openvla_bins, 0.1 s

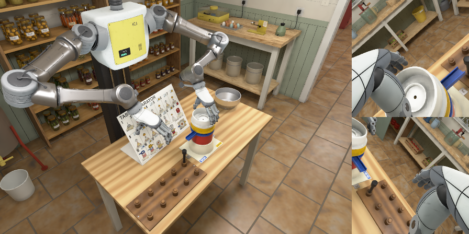R -96 82 999, 1 78 63, 95 19 -25, 104, tips 8 -21 127, 25 124 128, 7 125 128, -11 126 124. L 141 -6 1194, -2 79 61, -60 -50 63, 104, tips 7 25 126, 25 -126 126, 6 -124 128, -11 -124 125. Base. Camera 971, -1 -78 -63

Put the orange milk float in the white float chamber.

128 128 128 128 128 128 255 128 128 128 128 128 128 128 128 128 128 128 128 128 126 126 128 128 128 255 128 128 128 128 128 128 128 128 128 128 128 128 128 128 128
